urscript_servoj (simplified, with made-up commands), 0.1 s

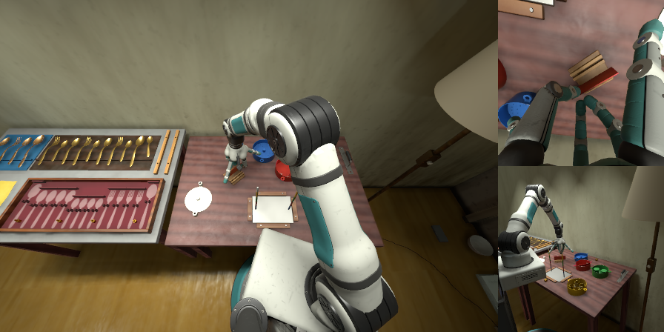R joints -46 43 92 0 44 -17, 461 422 94, 0 -1 -100, 45 89 0, 11, tips 0 -15 145, 110 -36 132, 8 10 145, -8 10 146, -111 -36 131. Torso joints 655. Base. Camera 8 212 847, 51 17 -84, 32 -95 0
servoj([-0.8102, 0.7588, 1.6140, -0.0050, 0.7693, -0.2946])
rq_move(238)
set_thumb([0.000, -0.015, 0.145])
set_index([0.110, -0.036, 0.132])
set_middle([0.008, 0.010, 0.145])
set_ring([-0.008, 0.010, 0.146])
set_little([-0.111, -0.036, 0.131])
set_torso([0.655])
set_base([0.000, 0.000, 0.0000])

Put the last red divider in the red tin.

servoj([-0.8340, 0.7790, 1.5863, 0.0072, 0.7722, -0.2646])
rq_move(249)
set_thumb([0.000, -0.015, 0.146])
set_index([0.113, -0.037, 0.129])
set_middle([0.009, 0.012, 0.146])
set_ring([-0.009, 0.012, 0.147])
set_little([-0.113, -0.036, 0.129])
